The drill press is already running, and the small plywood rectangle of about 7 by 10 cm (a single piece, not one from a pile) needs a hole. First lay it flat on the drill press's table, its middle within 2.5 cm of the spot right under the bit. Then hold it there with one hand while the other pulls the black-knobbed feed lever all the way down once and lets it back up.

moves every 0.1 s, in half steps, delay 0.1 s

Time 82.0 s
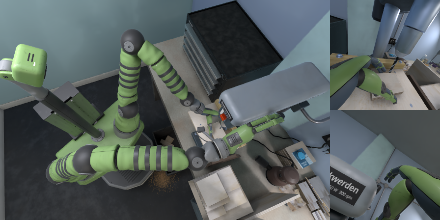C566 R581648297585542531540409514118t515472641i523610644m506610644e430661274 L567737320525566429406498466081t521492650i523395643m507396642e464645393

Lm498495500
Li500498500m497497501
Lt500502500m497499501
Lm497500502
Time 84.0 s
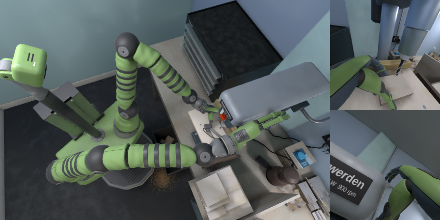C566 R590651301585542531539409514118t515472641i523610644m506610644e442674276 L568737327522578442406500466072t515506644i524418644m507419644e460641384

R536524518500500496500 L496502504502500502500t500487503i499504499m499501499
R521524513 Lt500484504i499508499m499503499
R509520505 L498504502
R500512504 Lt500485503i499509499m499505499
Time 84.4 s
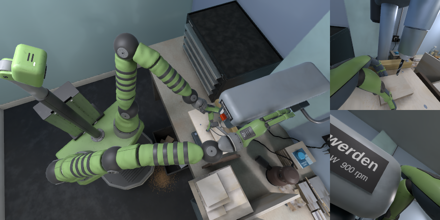C566 R596655304586541531538409514118t515472641i523610644m506610644e448682276 L568737327521579442406500466070t516503645i523418644m507418644e459640383

Lt499485503
hold
hold
hold
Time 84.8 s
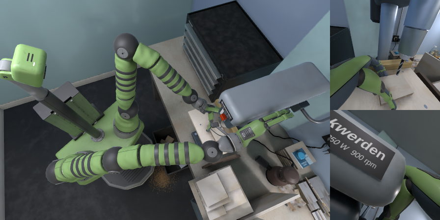C566 R596656304586541531538409514118t515472641i523611643m506610644e448682276 L568737327521579442406500466070t516503645i523418644m507418644e460640383

hold
Ri500498501
hold
hold
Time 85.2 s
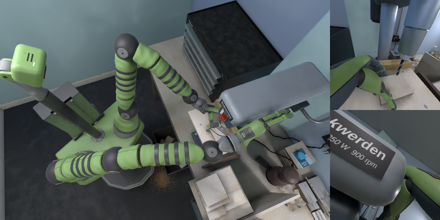C566 R596656304586541531538409514118t515472641i523612644m506610644e448682276 L568737327521579442406500466070t516503645i523418644m507418644e460640383

Ri500497500 L498504502
hold
hold
hold
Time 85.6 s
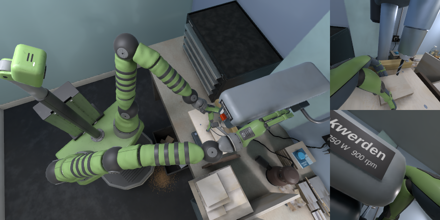C566 R596656304586541531538409514118t515472641i523611643m506610644e448682276 L568737327521579442406500466070t516503645i523418644m507418644e460640383

Ri501497501
hold
hold
hold
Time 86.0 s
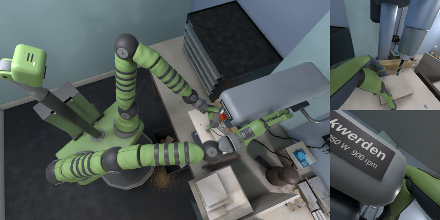C566 R596656304586541531538409514118t515472641i523611643m506610644e448682276 L568737327521579442406500466070t516503645i523418644m507418644e460640383

R496498500500500500500i500497501 Lt498485503i500509499
hold
hold
hold
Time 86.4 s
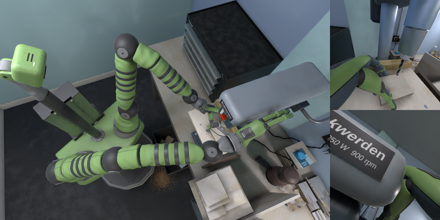C566 R596656304586541531538409514118t515472641i523611644m506610644e448682276 L568737327521579442406500466070t516503645i523418644m507418644e460640383

hold
hold
R482494496498500504500
R469492490497500508500i500496502
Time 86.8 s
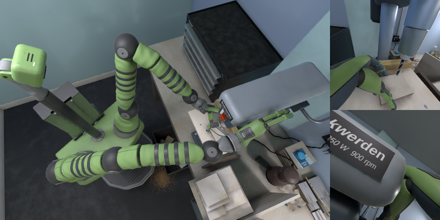C566 R596656304586541531538409514118t515472641i523611644m506610644e448682276 L568737327521579442406500466070t516503645i524418644m507418644e460640383

R450488484494500513500
R438486479494500517500
R426488475491500523500e427414507
R417490472489498527500e422420511
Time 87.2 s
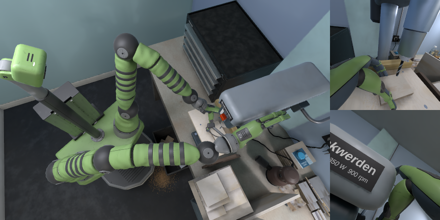C566 R589655301583548530545412516118t515472641i523611644m506610644e438669276 L568737327521579442406500466070t516504645i524418644m507418644e460640383

R411496467488496531500i500495501
R410504463488494531500
R410516463489492529500i500495500
R412526463489490525500
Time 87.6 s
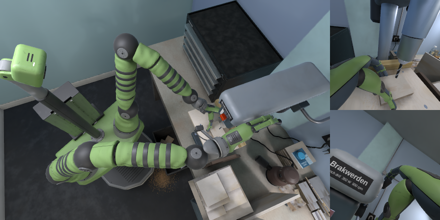C566 R575655296573562529557421522118t515472641i523610644m506610644e426658277 L568737327521579442406500466070t516503645i524418644m507418644e460640383

R416540464492488519500
R421552467494488513500 L498504502
R429564469497488508500i499497501e441462469
R439572475500490504500i499497501
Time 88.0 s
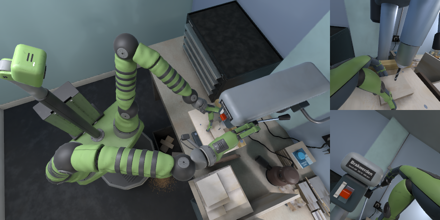C566 R561662291565570530563428529118t515472641i524609644m506610644e415650272 L568737327521579442406500466070t516503645i524418644m507418644e460640383

R452570482500494500500i499497501
R465560488502496496500 Lt497486503
R477544493
R486528496
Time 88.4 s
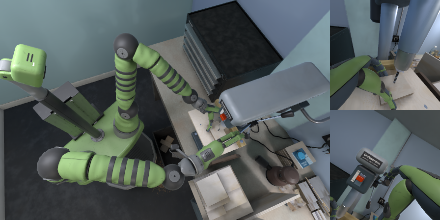C566 R554673288565569533562428531118t515472641i523611644m506610644e410647268 L568737327521579442406500466070t515504645i524418644m507418644e460640383

R490518497
R492512499500500498500i500495501
R494514499
R494514499i500492502
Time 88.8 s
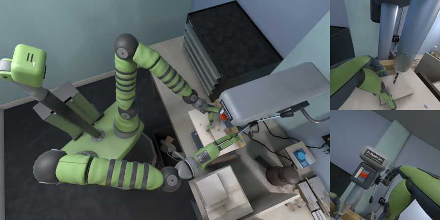C566 R553676288565568533561427531118t515472641i523613643m506611644e409646267 L568737327521579442406500466070t515504645i524418644m507418644e460640383

R494516499500500500500
R494516499500500500500i500490502m500498500
R494518499500500500500i500488502
R494520499i500487503m500496501
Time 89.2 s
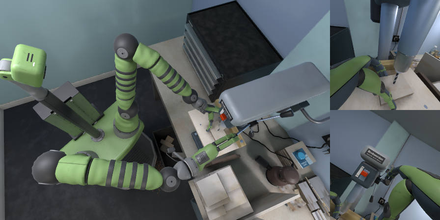C566 R553677287566567534560426530118t515472641i523616642m506613643e409646266 L568737327521579442406500466070t515504645i524418644m507418644e460640383

R494520499500500500500i500486503
R496520500i500485503m501495501
R496522500500498500500i500483504m501494501
R496524500500498500500i500482504m501493501
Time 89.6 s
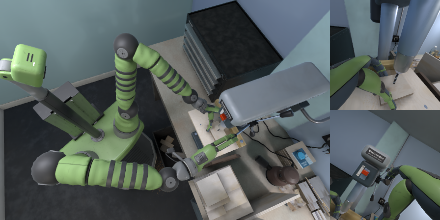C566 R552679287567566534559425529118t515472641i523616642m506613643e408646266 L568737327521579442406500466070t515504645i524418644m507418644e460640383

R496526500i500481504
R496526500498500500500i500481504m501493501
R496526500498500500500i500480504m501492501
R496526500498500500500i500479504
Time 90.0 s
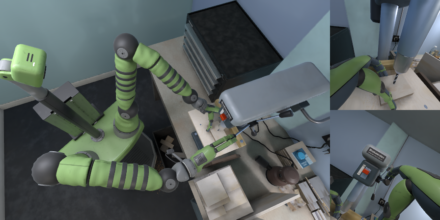C566 R552681287568565535558424529118t515472641i523615643m506613644e409646266 L568737327521579442406500466070t515504645i524418644m507418644e460640383

R496528500i500478504
R496528500498500500500m500492500
R496528500i499477503
R498528500
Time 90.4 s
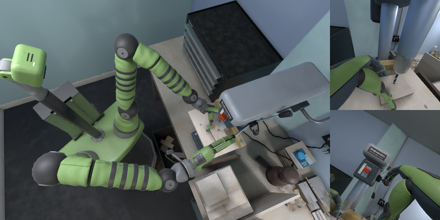C566 R552683287569563535556422528118t515472641i524614643m506611644e409647266 L568737327521579442406500466070t515504645i524418644m507418644e460640383

R498528500498498502500i499477503
R498530500498498502500i499477504m501493501
R496530500
R498530500500500502500i499476504
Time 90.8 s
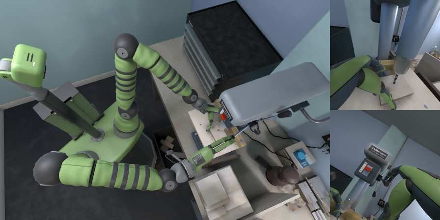C566 R552685287570562536555421528118t515472641i524612643m506610644e410647266 L568737327521579442406500466070t515504645i524418644m507418644e460640383

R498530500498500502500
R498530500498500500500
R498530500i498476503
R500532500498500502500
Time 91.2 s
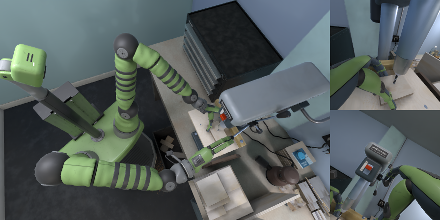C566 R552687287571560536554420527118t515472641i524612644m506610644e411647266 L568737327521579442406500466070t515504645i524418644m507418644e460640383

R500530500i498475503
R500530500498500502500
Rm501495500
R498524500
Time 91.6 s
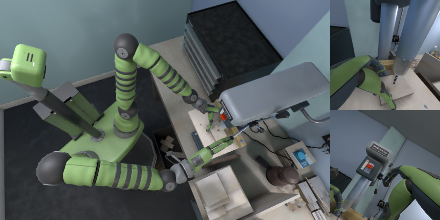C566 R553689288572559537553419527118t515472641i523611644m506609644e412648266 L568737327521579442406500466070t515504645i524418644m507418644e460640383

R498520500
hold
Rm501496500
Ri499476502
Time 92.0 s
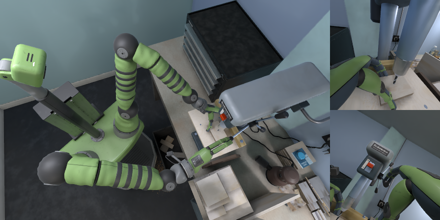C566 R553690288572559537552419527118t515472641i523610644m506609644e412648266 L568737327521579442406500466070t515504645i524418644m507418644e460640383

Rm501498500
hold
Ri499478502
Rm500499500
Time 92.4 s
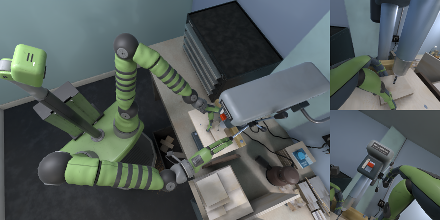C566 R553690288572559536553419527118t515472641i523608644m506608644e412648266 L568737327521579442406500466070t515504645i524418644m507418644e460640383

R498516500i499479502m501500500
R498520500500500502500m500501500
R500524500500500500500i499480502
R500526500m500501500
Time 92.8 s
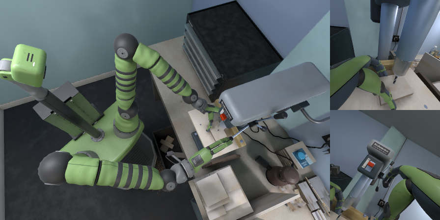C566 R553691288572559537553419526118t515472641i523608644m506608644e412648266 L568737327521579442406500466070t515504645i524418644m507418644e460640383

R500528500i499481503m500501500
R500528500498500500500m500501500
R502530500m500501500
R504530500
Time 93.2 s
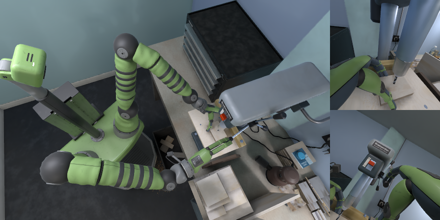C566 R553693288573557537551418526118t515472641i523611644m506610644e414649267 L568737327521579442406500466070t515504645i524418644m507418644e460640383

R504530500500498502500
R504530502
R506532503500500502500
R506532503
